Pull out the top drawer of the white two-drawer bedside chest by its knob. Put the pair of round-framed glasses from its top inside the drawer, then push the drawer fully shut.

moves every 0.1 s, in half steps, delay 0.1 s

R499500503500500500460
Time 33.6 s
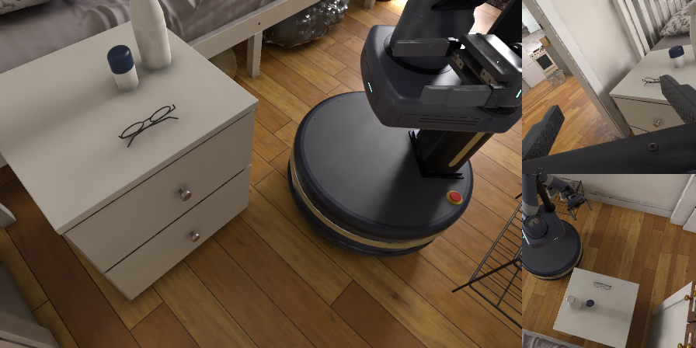C556 R550573341400507499500519598110e602495381

R490512503501502497460
R475530504503508494460
R457550505503512489460
R442568506503516485464
R433580507503518480500
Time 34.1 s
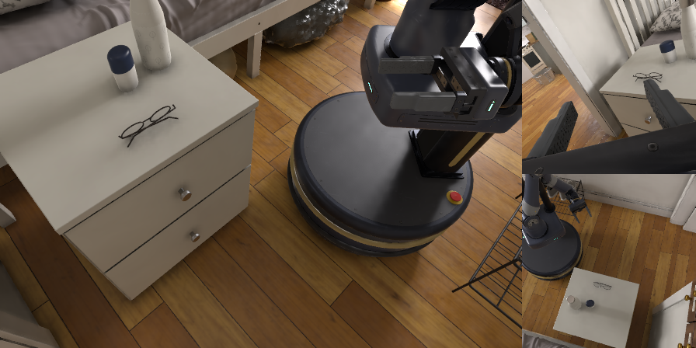C556 R541583342401515507510516598068e598499373

R431584507500520479500
R431584507496520480500
R435584506493520479500
R435584506491520480500
R433586507490518481500
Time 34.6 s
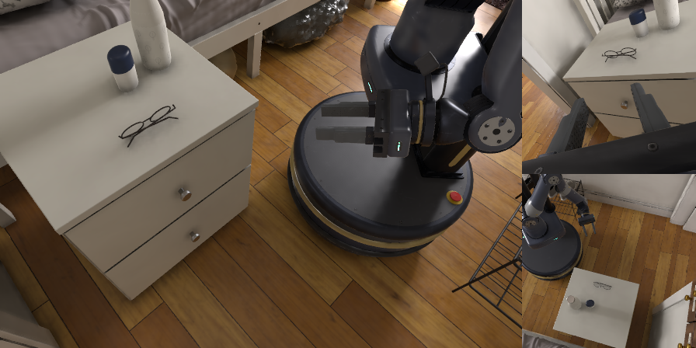C556 R522606343409533525531515594050e583509360

R435584506486518483500
R437584505484518483500
R436582503484516483500
R436582503483516484500
R435584501481516485500
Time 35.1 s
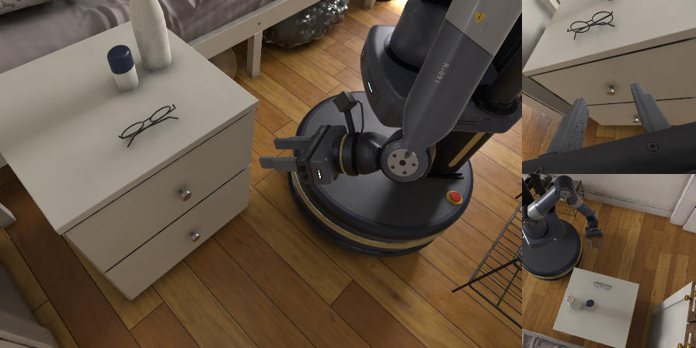C556 R504629343420550533549522585050e565522353

R435584501479514486500
R435584501478514489500
R434584499478514489500
R436580500479512491500
R438576499477510492500
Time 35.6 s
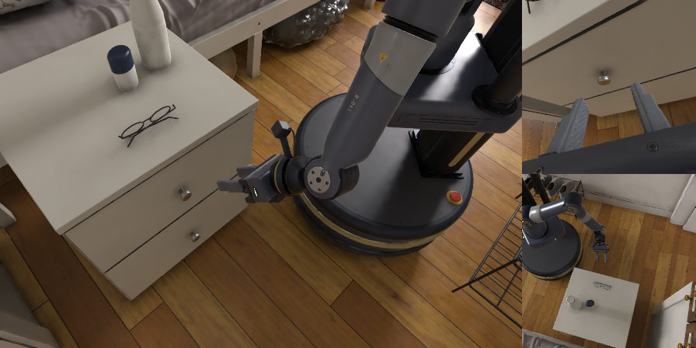C556 R486652343431565532562531572050e547538353

R452560499481508494500
R466542500486506496500
R484522500
R493508499497500499500
hold
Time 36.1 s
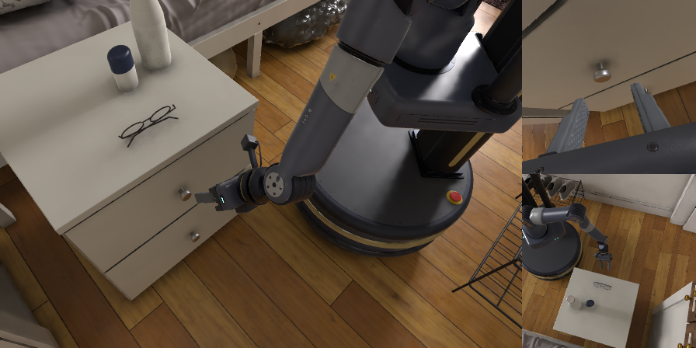C556 R477662343435570529567535566050e540546354

hold
hold
hold
hold
R503496501
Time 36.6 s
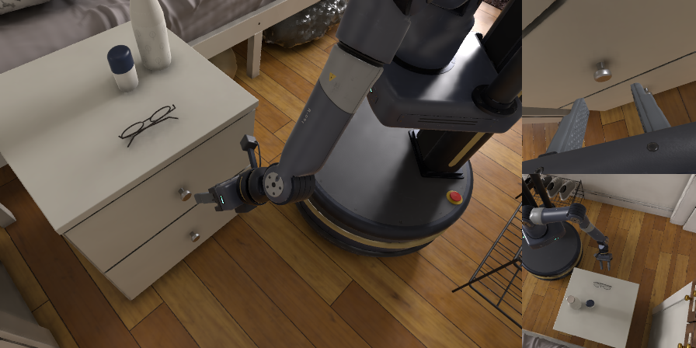C556 R477662343435570528567535566050e540546354

hold
hold
R499500503
R485512506
R467526511
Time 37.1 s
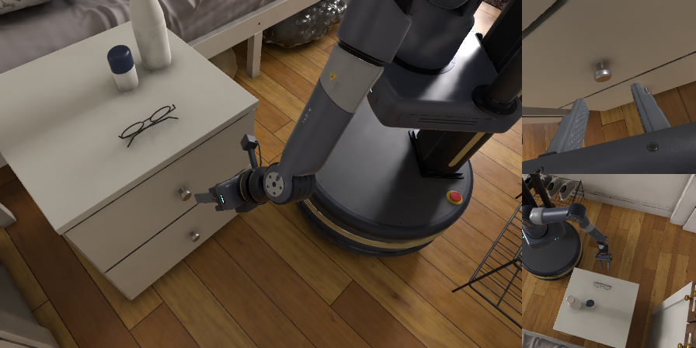C556 R476663343435570528566535566050e539547355

R453538514
R447542515498500501500
R455538513
R465530512498500501500
R473524510
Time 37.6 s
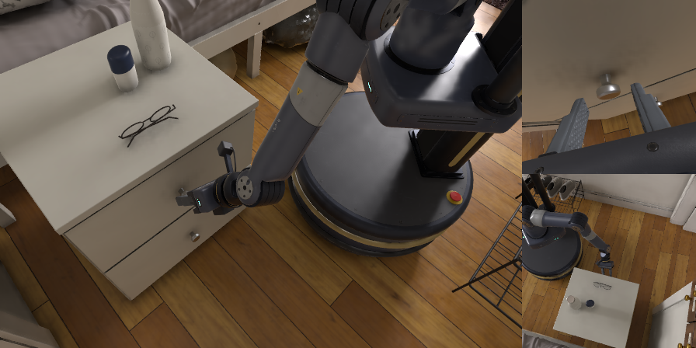C556 R464673346434570528567536565050e531558358

R480520509
R489510506
R497502504
hold
R502498499500500500469
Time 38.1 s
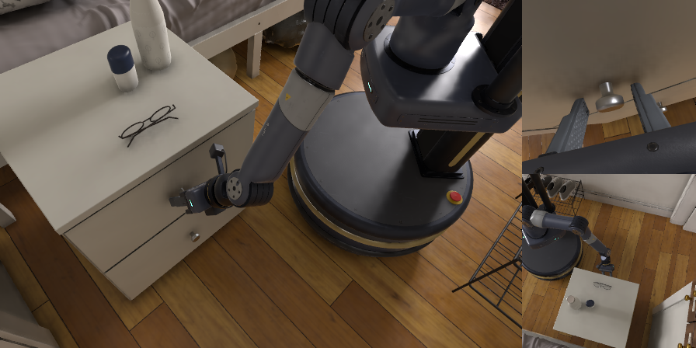C556 R461676348434570528567536565050e529562359

R502498499
hold
hold
hold
hold
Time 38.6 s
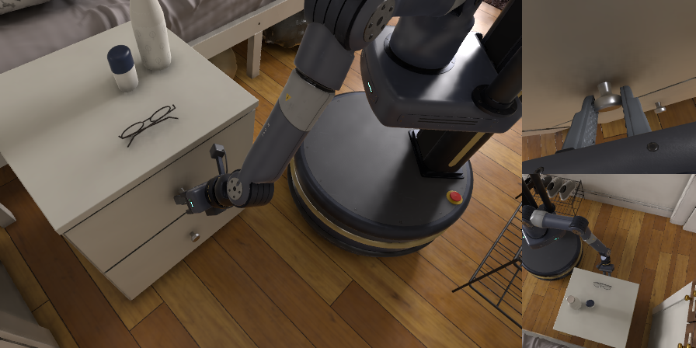C556 R461676348435570529567536565028e529562359

R501496497
R508496489
R520496478
R536496462
R546496450
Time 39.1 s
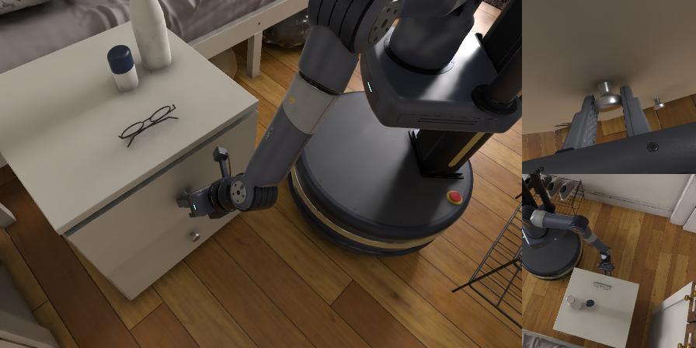C556 R465676344435570529567536565028e532562356

R555496441
R559496436
R561496436
R561496433
R561496433
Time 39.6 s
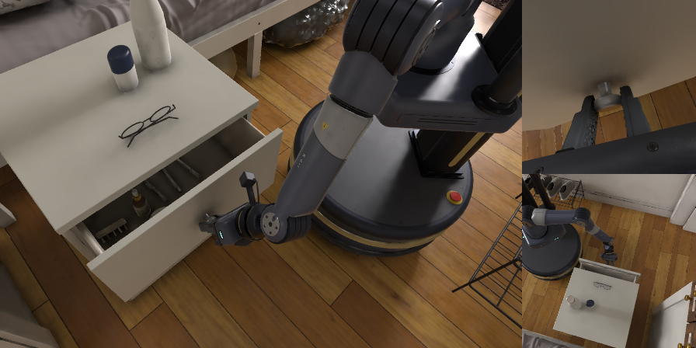C556 R481676328435570529567535565028e543563346

R561496433
R560496434499498503500
R561496433
R561496433
R560496434
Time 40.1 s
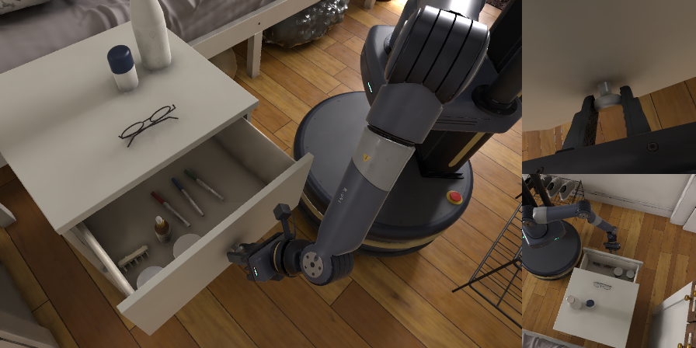C556 R497676311435570529568535565028e556567338

R555496438
R546496446
R535496459
R524496469
R513496482
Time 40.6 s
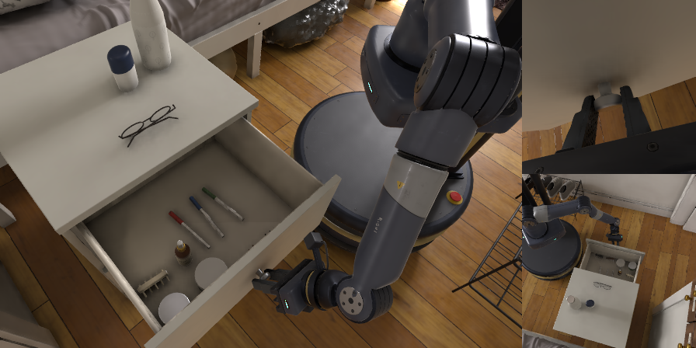C556 R509676300435570529568535565028e565571333

hold
hold
R500498500500500500500
hold
hold
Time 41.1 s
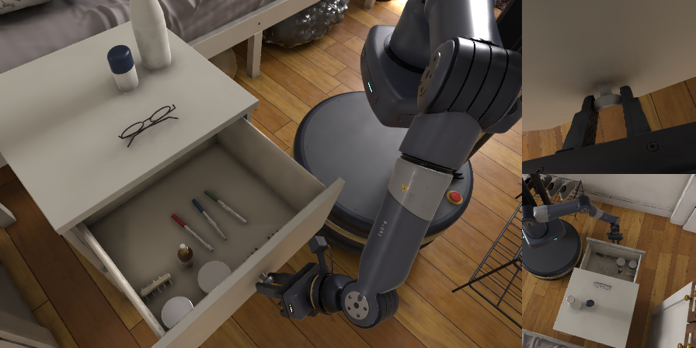C556 R510676299435570529568535565028e565571333

hold
hold
hold
hold
hold
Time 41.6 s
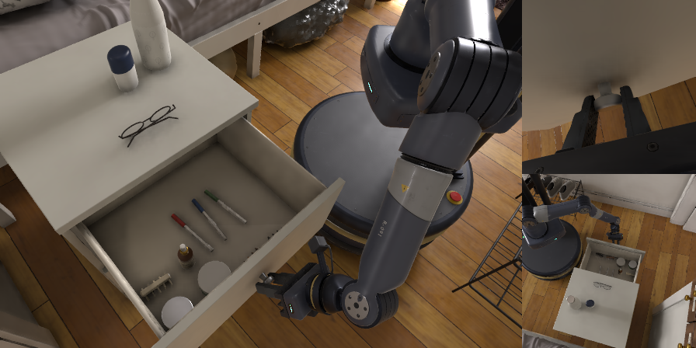C556 R510676299435570529568535565028e565571333

R500498500500500500514
hold
hold
hold
R499498503500500500540
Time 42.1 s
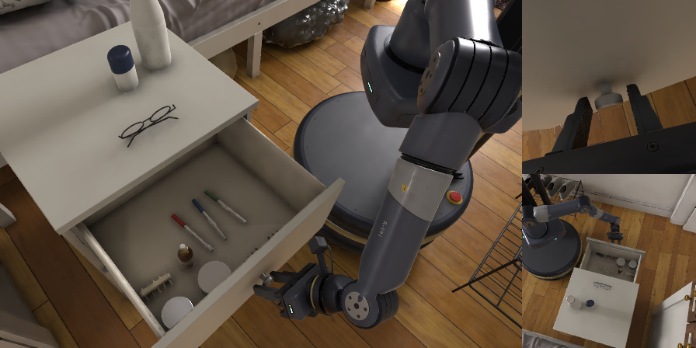C556 R510676299435570529567535565042e565571333

R504484500500496500540
R509462495500492500540
R518436491501490502540
R525418491500486500540
R528406489500482500533
